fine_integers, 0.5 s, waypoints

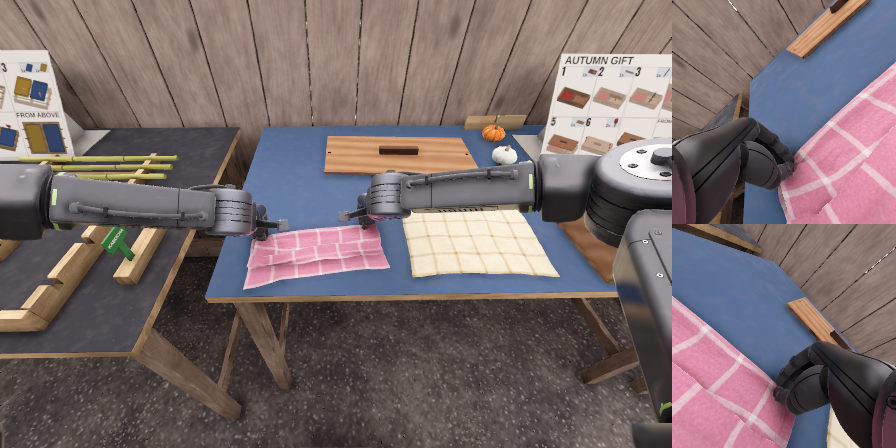R 587 -67 11, 4 0 -100, 99 11 3, 0, tips 13 36 102, 17 49 104, 3 49 104, -11 46 102, -24 48 92. L 550 166 11, 3 0 -100, -99 -12 -3, 0, tips 13 -38 102, 17 -45 104, 3 -48 104, -11 -44 103, -23 -46 92. Base. Head 0 46. Camera 134 0 483, 70 0 -72, 0 -100 0
58671,-6739,1103,20722,23256,358,1,1287,3616,10193,1738,4880,10413,324,4875,10410,-1051,4578,10216,-2351,4817,9191,54979,16614,1118,-23302,20738,-425,0,1279,-3766,10166,1713,-4479,10374,326,-4758,10380,-1072,-4429,10254,-2308,-4562,9196,0,0,0,3,7999

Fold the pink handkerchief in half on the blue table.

58689,-6724,1614,20726,23261,330,0,1391,4034,10014,1732,4478,10312,326,4844,10413,-1052,4615,10227,-2350,4719,9191,54971,16627,1736,-23324,20744,-380,0,1384,-4069,10063,1688,-4216,10286,327,-4692,10388,-1072,-4329,10254,-2307,-4462,9195,-2,0,1,-5,8001
